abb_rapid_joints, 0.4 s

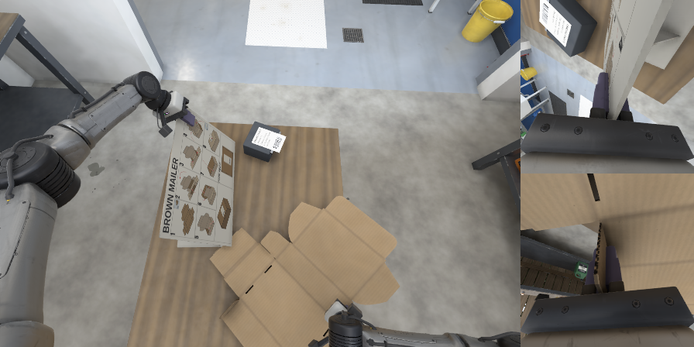R joints 8 51 -90 128 -2 -97 129, 115 -250 883, 15 -32 -93, 66 74 -15, 3. L joints 67 33 -84 50 111 -64 10, 656 260 1021, 4 -50 -86, -6 86 -50, 3. Torso joints 544. Base. Head 3 68. Camera 218 3 1668, 38 2 -93, 6 -100 0
T_ROB_R: MoveAbsJ [7.6,50.8,-90.0,128.4,-1.5,-96.6,129.4], vmax, fine, tool0;
T_ROB_R: g_MoveTo 2.5;
T_ROB_L: MoveAbsJ [66.7,33.0,-84.1,50.2,110.6,-63.7,9.8], vmax, fine, tool0;
T_ROB_L: g_MoveTo 2.9;
Set_torso [544.1];
Set_base [0.0,0.0,0.0];
Set_head [3.3,67.8];

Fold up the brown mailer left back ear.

T_ROB_R: MoveAbsJ [6.8,46.2,-95.7,126.2,-14.5,-107.0,127.8], vmax, fine, tool0;
T_ROB_R: g_MoveTo 0.0;
T_ROB_L: MoveAbsJ [65.0,32.3,-83.6,48.7,111.4,-63.1,7.7], vmax, fine, tool0;
T_ROB_L: g_MoveTo 0.0;
Set_torso [543.1];
Set_base [0.1,0.0,0.0];
